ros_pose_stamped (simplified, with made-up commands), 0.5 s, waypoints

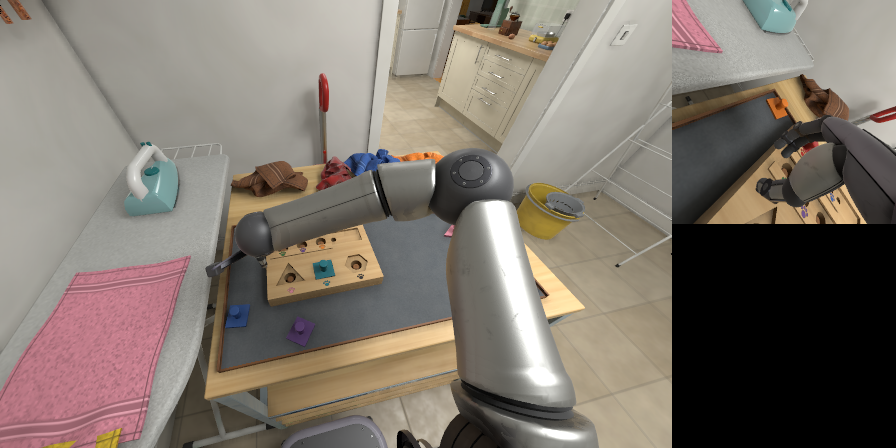R 492 78 940, 1 1 -100, 98 19 1, 36, tips 12 15 104, 20 64 105, 5 63 105, -8 34 55. Base. Head -12 47. Camera 129 -18 1402, 67 -15 -73, -21 -98 0
pose: {position: {x: 0.4917, y: 0.0785, z: 0.9397}, orientation: {x: 0.635, y: 0.772, z: 0.008, w: 0.001}}
gripper: {position: 0.0362}
thumb: {thumb_x: 0.0123, thumb_y: 0.0146, thumb_z: 0.1043}
index: {index_x: 0.0197, index_y: 0.0636, index_z: 0.1050}
middle: {middle_x: 0.0050, middle_y: 0.0632, middle_z: 0.1053}
ring: {ring_x: -0.0083, ring_y: 0.0340, ring_z: 0.0552}
base: {forward: 0.0000, left: 0.0000, turn_left: 0.000}
head: {pan: -0.216, tilt: 0.816}

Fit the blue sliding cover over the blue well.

pose: {position: {x: 0.3977, y: 0.1467, z: 0.9166}, orientation: {x: 0.429, y: 0.903, z: -0.002, w: 0.000}}
gripper: {position: 0.0363}
index: {index_x: 0.0198, index_y: 0.0631, index_z: 0.1054}
middle: {middle_x: 0.0050, middle_y: 0.0633, middle_z: 0.1053}
ring: {ring_x: -0.0083, ring_y: 0.0340, ring_z: 0.0553}
base: {forward: 0.0000, left: 0.0005, turn_left: 0.000}
